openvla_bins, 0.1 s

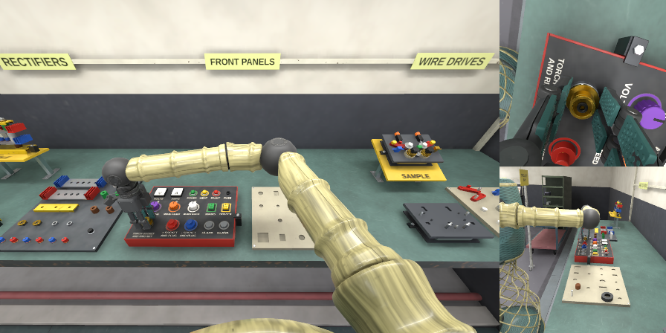R -391 198 727, 0 79 61, 0 -61 79, 37. Base. Head -12 38. Camera 1485, 0 -79 -61

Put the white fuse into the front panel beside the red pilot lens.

128 126 126 128 128 128 84 128 128 128 128 128
